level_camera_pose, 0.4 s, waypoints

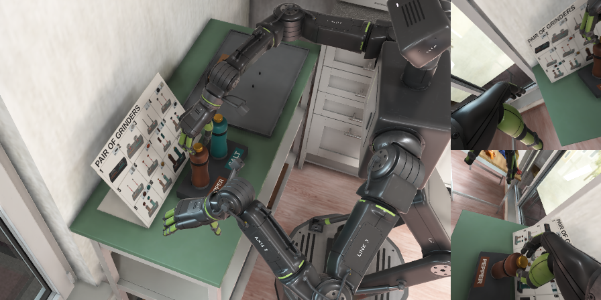R -78 1087 879, -1 100 2, -80 1 -61, 32, tips 15 23 124, 24 70 125, 6 70 125, -10 40 62, -21 39 58. L -77 1059 600, 0 100 0, 97 0 -23, 96, tips 15 12 123, 21 -106 124, 4 -106 125, -13 -107 122, -28 -104 102. Base. Camera 2085, 0 78 62, 100 0 0
R481772470499600502420501439032t500500500i500500500m500500500r500500500l500500500 L481765400500600500597500477096t500500500i500500500m500500500r500500500l500500500 B500500500

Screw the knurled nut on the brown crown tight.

R480773470499600502475502403032t499500500i500499500m500499500r500500503l500500502 B500501500
